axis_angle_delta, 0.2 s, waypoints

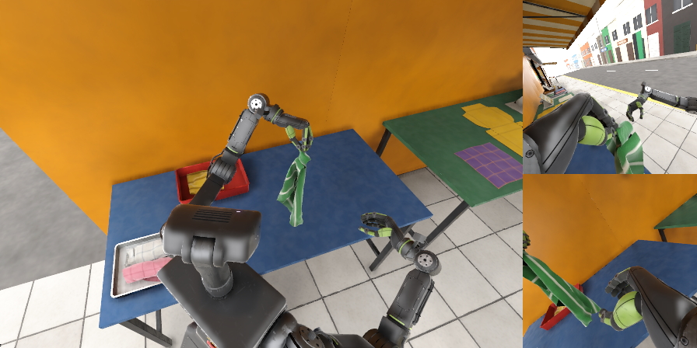R 541 -172 1103, -29 90 -33, 95 30 0, 32, tips 15 24 124, 21 70 125, 4 70 125, -13 71 121, -28 73 109. L 521 106 1322, -15 -56 -81, -55 73 -40, 0, tips 12 -40 125, 21 -45 124, 4 -49 126, -13 -47 122, -27 -49 109. Base. Camera -55 -211 1909, 50 45 -74, 66 -75 -2

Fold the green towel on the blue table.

right position: 0.0 0.0 0.0; gripper: 3.2; thumb: 0.0 0.1 0.0; index: 0.0 0.0 0.0; middle: 0.0 0.0 0.0; ring: 0.0 0.0 0.0; little: 0.0 0.0 0.0
left position: 0.1 0.1 0.0; rotation: -0.39 -0.73 0.56 7.2; thumb: 0.6 -3.1 -1.4; index: -0.2 1.4 -0.7; middle: 0.2 1.0 -0.6; ring: 0.0 -0.1 0.0; little: 0.0 -0.1 0.0
base: 0.0 0.0 0.0
